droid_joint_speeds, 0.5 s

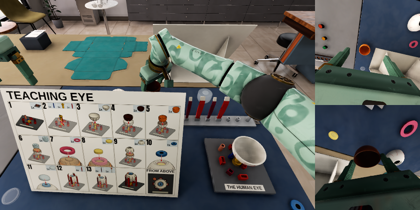R joints 90 0 -77 54 -139 88 -14, 655 39 89, 28 20 -94, -65 76 -3, 75. L joints 136 62 -121 87 141 -112 57, 516 434 216, -1 1 -100, -1 -100 -1, 100. Torso joints 254. Base. Camera 182 3 487, 67 2 -74, 3 -100 0

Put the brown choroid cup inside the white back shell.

[0.32, 0.40, 0.03, 0.58, 0.34, 0.36, -0.54, 0.36, 0.00, 0.00, 0.00, 0.00, 0.00, 0.00, 0.00, 0.09, 0.000, 0.000, 0.000, 0.000]
